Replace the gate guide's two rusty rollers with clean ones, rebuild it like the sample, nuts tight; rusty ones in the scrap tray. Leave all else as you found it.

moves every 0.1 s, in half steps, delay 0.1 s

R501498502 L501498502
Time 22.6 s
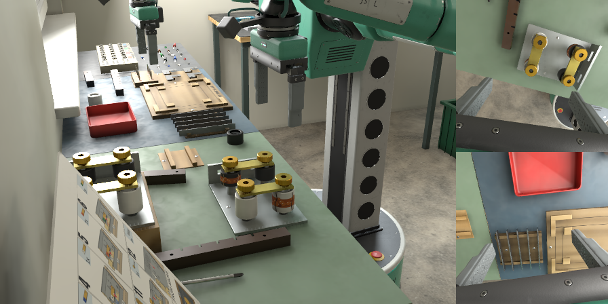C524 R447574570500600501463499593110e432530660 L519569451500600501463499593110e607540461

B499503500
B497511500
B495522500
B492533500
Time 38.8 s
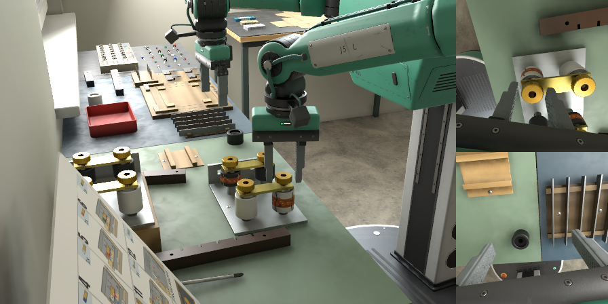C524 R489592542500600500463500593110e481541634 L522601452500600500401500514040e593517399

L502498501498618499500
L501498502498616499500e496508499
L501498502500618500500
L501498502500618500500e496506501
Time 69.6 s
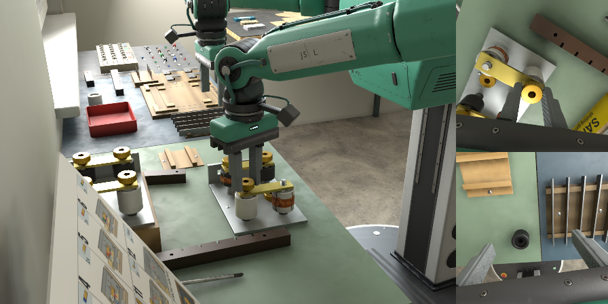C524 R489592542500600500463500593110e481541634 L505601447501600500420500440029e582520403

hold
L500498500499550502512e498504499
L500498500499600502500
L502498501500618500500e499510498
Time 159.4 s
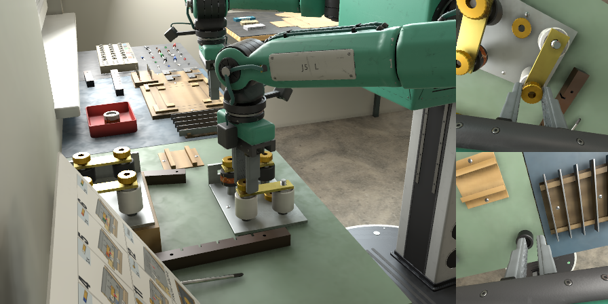C524 R489592542501600500482500598015e481542634 L505602447500600500541500409029e583531400

L499498502499610502500
L499498502499568502500
L501498502500524500500
hold
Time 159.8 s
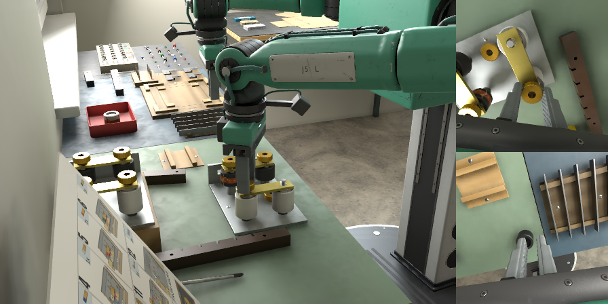C524 R489592542501600500482500598015e481542634 L505602447500600500470500405029e583532400

hold
L501498502500452500512e495496503
L499498502500402500500
L500498500499384502500e498496501
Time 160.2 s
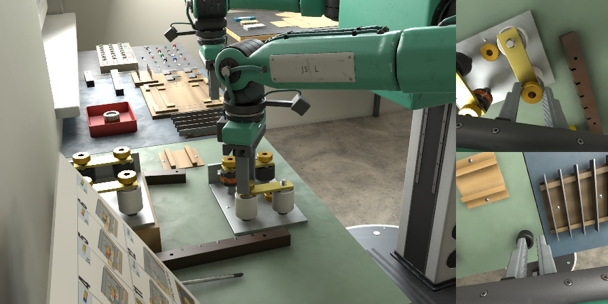C524 R489592542501600500482500598015e481542634 L505602447500600500481500402040e583532400

L502498501499386502500
L502498501500384500500e498496501
L502500501500384500500
L501498502500384500500e494490505
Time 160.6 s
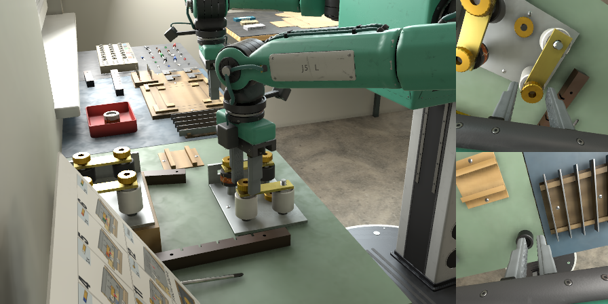C524 R489592542501600500482500598015e481542634 L505602447500600500564500423041e583531400

L501498502500384500500
L502496501500384500500
L502498501500384500500e498494501
L502498501500384500500
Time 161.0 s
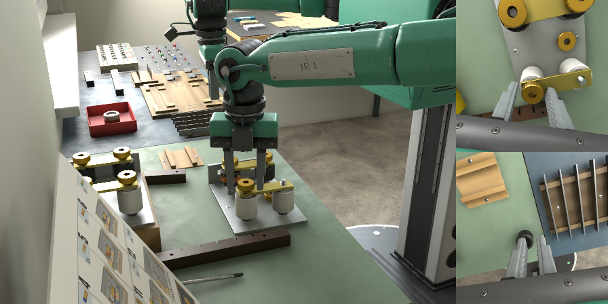C524 R489592542501600500482500598015e481542634 L505601447500600500600500500041e583530400

L501498502499386502500e494490505
L502498501499386502500
L502496501500384500500
L502498501502384501500e495496503
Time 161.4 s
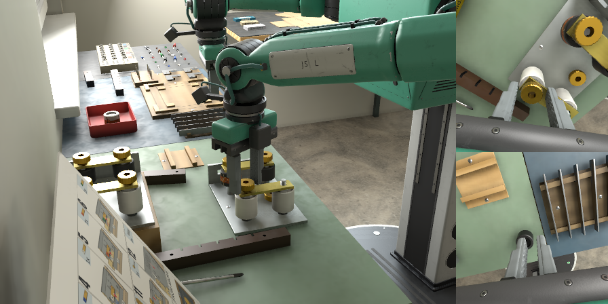C524 R489592542501600500482500598015e481542634 L505601447500600500564501577041e583528401

L502500501500386500500
L502498501500386500500e494490505
L501498502500386500500
L501498502500384500500
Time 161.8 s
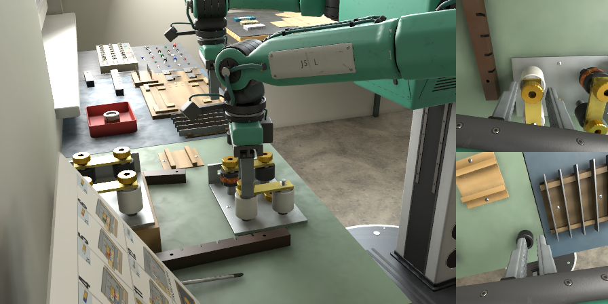C524 R489592542501600500482500598015e481542634 L505602447500600500482500598041e583526401

L502498501499386502500e497490503
L502498501499384502500
L501496502501386502500
L502498501502386501500e497492503
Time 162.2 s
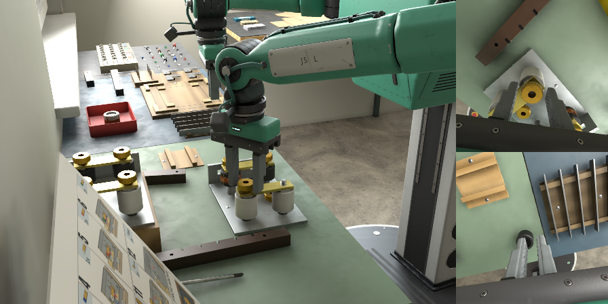C524 R489592542501600500482500598015e481542634 L505601447500600500413500549041e583524401

L502498499500392500500
L499498502500434500500
L501500502500476500500
hold
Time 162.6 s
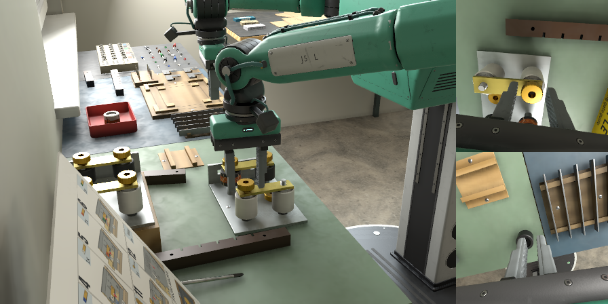C524 R489592542501600500482500598015e481542634 L505601447500600500402500480041e582523402

hold
L502498501500550500460
L502498501500600500500e498506499
L501498502500616500500
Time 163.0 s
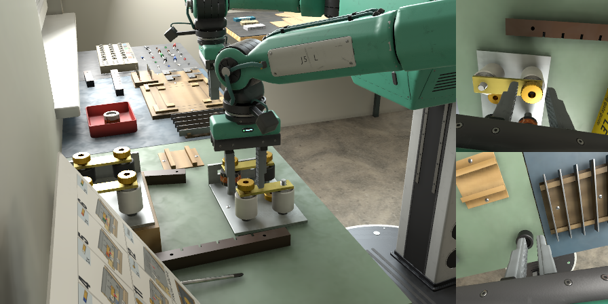C524 R489592542501600500482500598015e481542634 L505602447500600500400500492030e583524402

L501498502500614500500
L501498502500616500500e499512498
L502498501500616500500
L502498501500616500500e496506501
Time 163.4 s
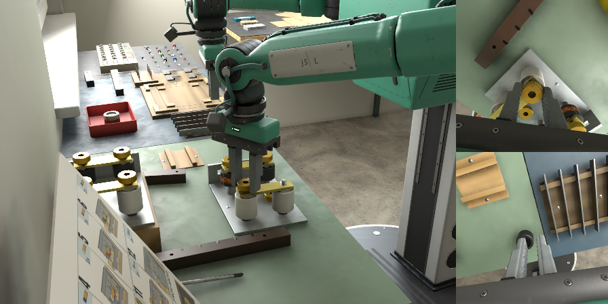C524 R489592542501600500482500598015e481542634 L505602447500600500438500579029e583526401

L502498501500616500500
L501498502498616499500e496506501
L501498502498616499500
L501498502500616500500e496508501
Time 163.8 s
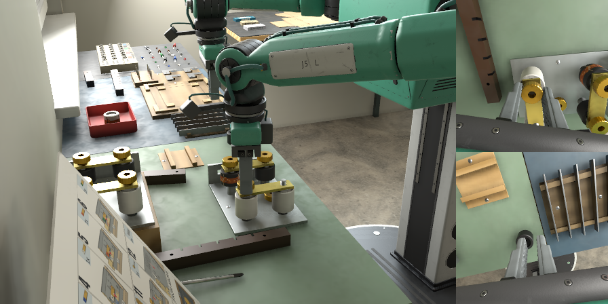C524 R489592542501600500482500598015e481542634 L505602447500600500511500599029e583527401

L502498501500616500500
L502498501498614499500e496506501
L502498501498616499500
L501498502500618500500e496508501
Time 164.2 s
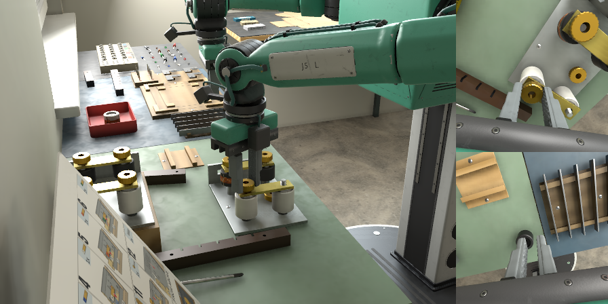C524 R489592542501600500482500598015e481542634 L505602447500600500583500556029e583529400

L501498502500614500500
L501498502500616500500e496506501
L502498501500616500500
L502498501500616500500e498502501
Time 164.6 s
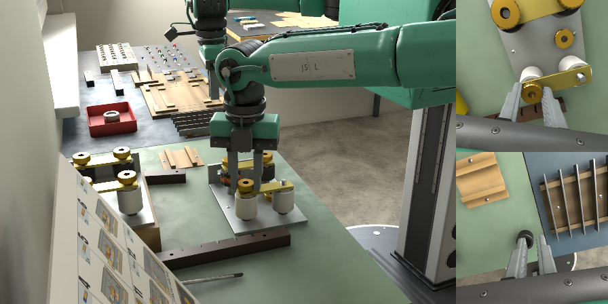C524 R489592542501600500482500598015e481542634 L505602447500600500596500471029e583530400

L502498501500614500500
L501498502498602499500
L501498502500586500500
L501498502500566500500e498504499
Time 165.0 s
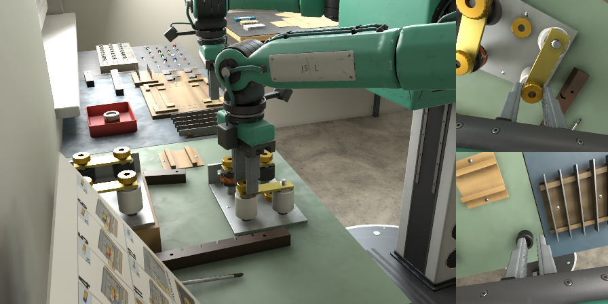C524 R489592542501600500482500598015e481542634 L505602447500600500544500410030e583531400

L501498502499550502500
L501498502500530500500
L499498502500518500500
L499498502
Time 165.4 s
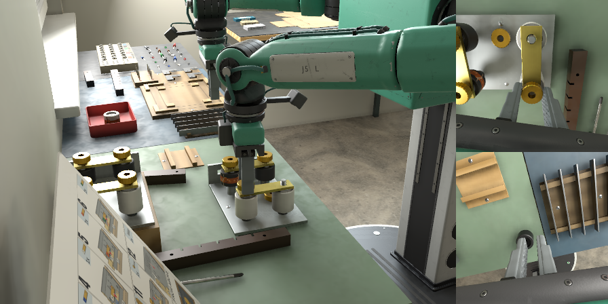C524 R489592542501600500482500598015e481542634 L505602447500600500508500400029e583532400

hold
hold
L501498502500460500512e498496501
L501498502500420500500
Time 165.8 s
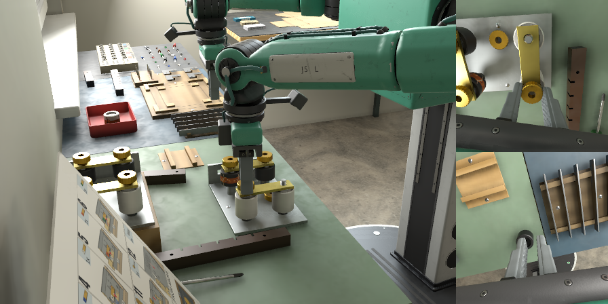C524 R489592542501600500482500598015e481542634 L505602447500600500504500400029e583532400

L500498500499406502500e497492503
L502498501499404502500
L502498501500404500500
L502498501500410500500e495496503
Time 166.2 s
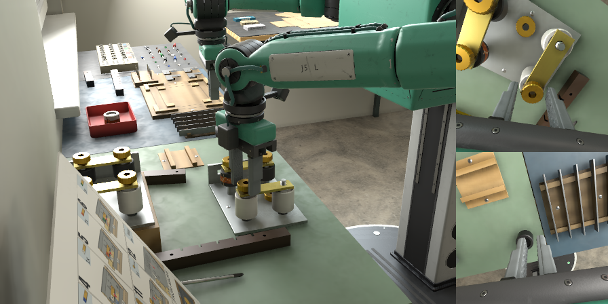C524 R489592542501600500482500598015e481542634 L505602447500600500564500424041e583531400

L502498501500444500500
hold
L502500501500498500500
hold
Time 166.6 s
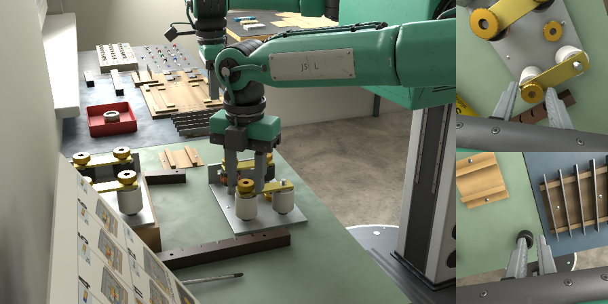C524 R489592542501600500482500598015e481542634 L505602447500600500590500457041e583530400

hold
hold
L501498502500534500460
L501498502500566500500
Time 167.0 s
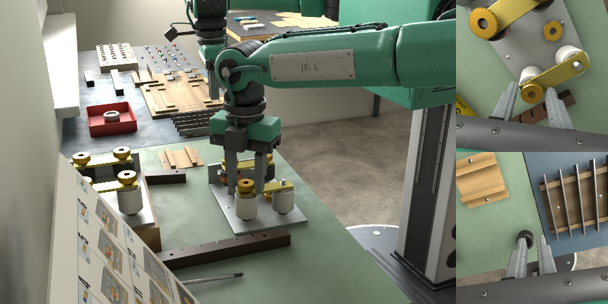C524 R489592542501600500482500598015e481542634 L505602447500600500586500448033e583531400

L502498501500578500500e498504499
L501498502500580500500
L501498502500580500500
L501498502500576500500e498502501
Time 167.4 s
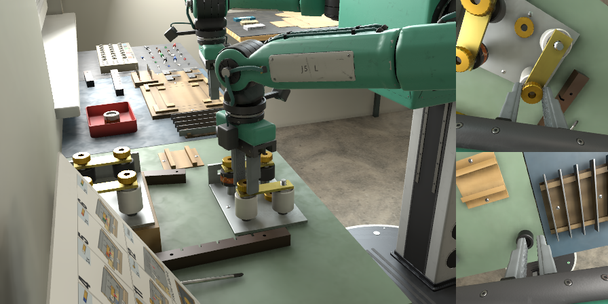C524 R489592542501600500482500598015e481542634 L505602447500600500549500413029e583531400

L499498502500564500500
L499498502500548500500
L501498502500532500500
L501498502499520502500
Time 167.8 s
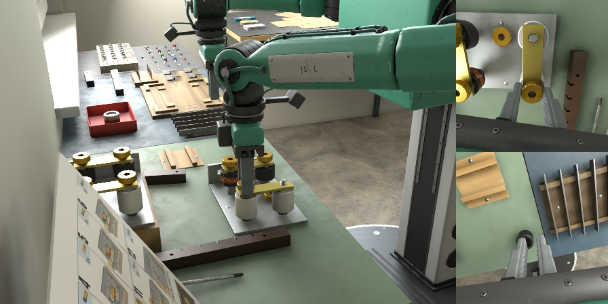C524 R489592542501600500482500598015e481542634 L505602447500600500509500400029e583532400

hold
L501498502500502500500
hold
hold
L501498502500452500512e498494501
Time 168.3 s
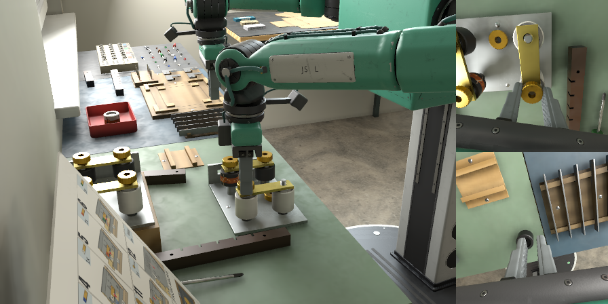C524 R489592542501600500482500598015e481542634 L505602447500600500503500400029e583532400

L501498502500402500500
L501498502500384500500
L502498501500384500500e498494501
L502498499502382501500
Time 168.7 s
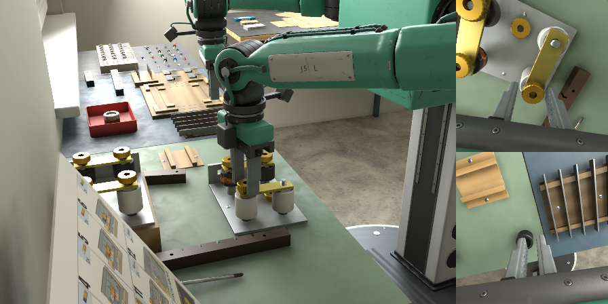C524 R489592542501600500482500598015e481542634 L505602447500600500557500418041e583532400

L502496501500384500500e498496501
L502498501500384500500e494490505
L501498502499382502500
L501498502500382500500
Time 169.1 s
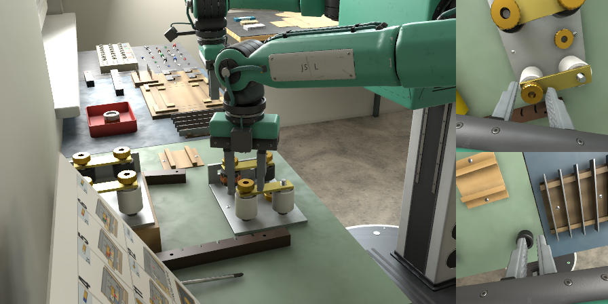C524 R489592542501600500482500598015e481542634 L505602447500600500600500493041e583529400

L502498501500382500500e495494503
L500498500500384500500
L502496501500384500500e494490505
L502498501500382500500
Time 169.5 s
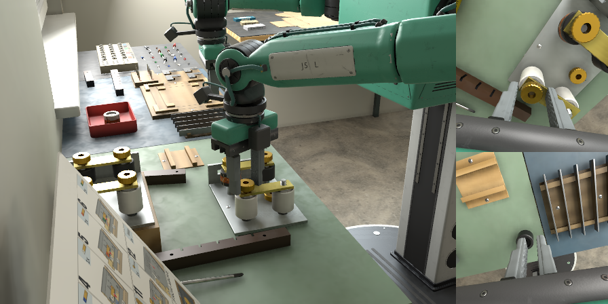C524 R489592542501600500482500598015e481542634 L505602447500600500568500573041e583528400

L502498501500390500500
L502498501500432500500
L502498501500476500500
hold
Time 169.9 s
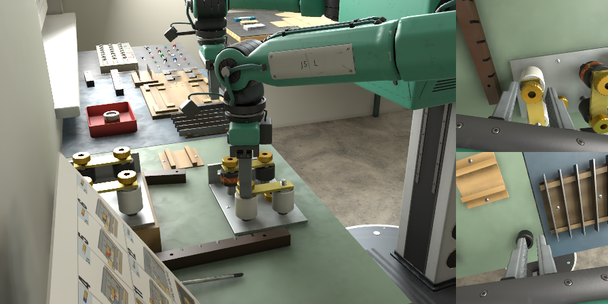C524 R489592542501600500482500598015e481542634 L505602447500600500501500600041e583527401

hold
L501498502500550500460e498498501
L501498502500598500500
L501498502500614500500e498506499
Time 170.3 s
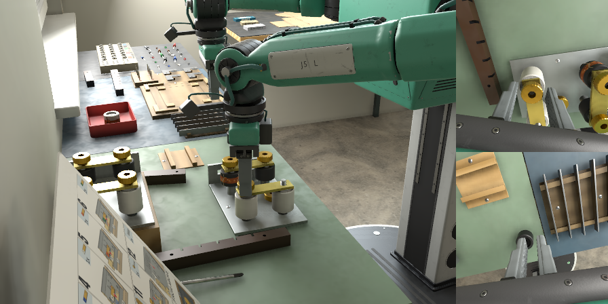C524 R489592542501600500482500598015e481542634 L505602447500600500514500599032e583527401

L501498502500614500500
L502498501500614500500
L502498501500616500500e498506499
L501498502499616502500
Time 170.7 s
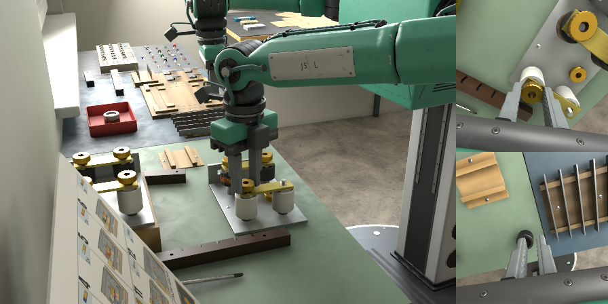C524 R489592542501600500482500598015e481542634 L505602447500600500584500554030e583529400

L501498502499618502500e496508501
L502498501498616499500
L502498501498616499500e496506501
L501498502500618500500
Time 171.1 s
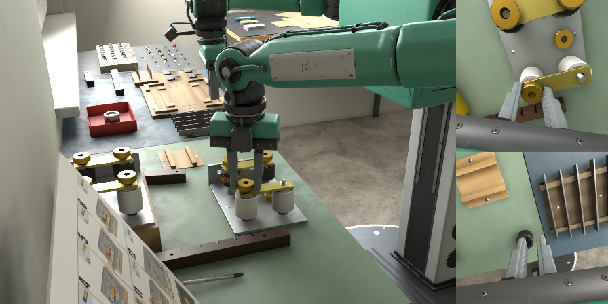C524 R489592542501600500482500598015e481542634 L505602447500600500596500471030e583530400

L502498501500614500500e498504501
L500498500500604500500
L501498502500586500500
L501498502500564500500
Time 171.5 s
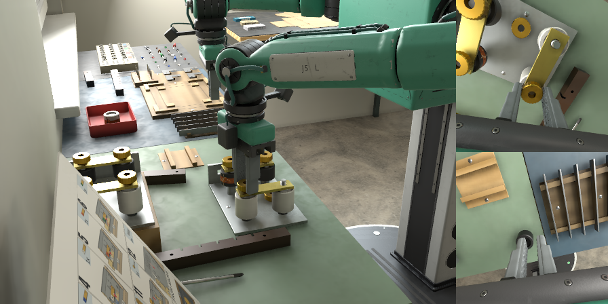C524 R489592542501600500482500598015e481542634 L505602447500600500543500410030e583531400

L501498502500550500500e495496503
L501498502500532500500
L501498502500518500500
L501498502500508500500
